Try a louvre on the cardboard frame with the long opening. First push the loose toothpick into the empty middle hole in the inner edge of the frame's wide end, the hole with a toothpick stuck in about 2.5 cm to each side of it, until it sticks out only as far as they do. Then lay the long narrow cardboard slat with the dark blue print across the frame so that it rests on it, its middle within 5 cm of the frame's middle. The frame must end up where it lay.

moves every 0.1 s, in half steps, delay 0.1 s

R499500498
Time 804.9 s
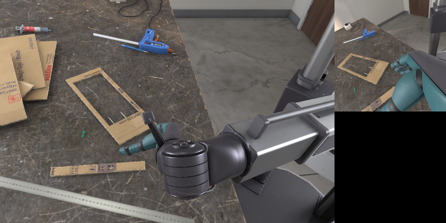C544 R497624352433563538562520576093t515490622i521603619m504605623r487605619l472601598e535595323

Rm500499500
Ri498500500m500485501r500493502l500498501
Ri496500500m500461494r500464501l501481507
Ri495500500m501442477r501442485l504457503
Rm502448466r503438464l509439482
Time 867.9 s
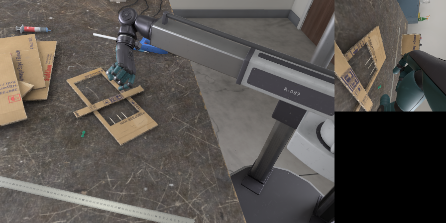C544 R467655436442571459558501418027t516515607i516580606m507536587r492532578l482532570e501618466

R524474493
R514484496
R507492496
hold
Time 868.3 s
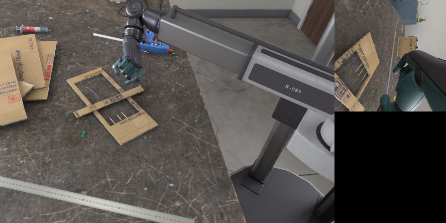C544 R473649435442571459558501418027t516515607i516580606m507536587r492532578l482532570e506612465

hold
hold
hold
hold
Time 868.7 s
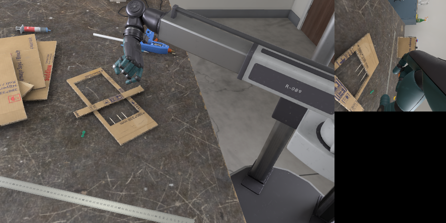C544 R473649435442571459558500418027t516515607i516580606m507536587r492532578l482532570e506612465

hold
hold
hold
hold
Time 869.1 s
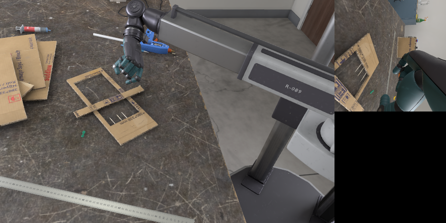C544 R473649435442571459558500419027t516515607i516580606m507536587r492532578l482532570e506612465

done
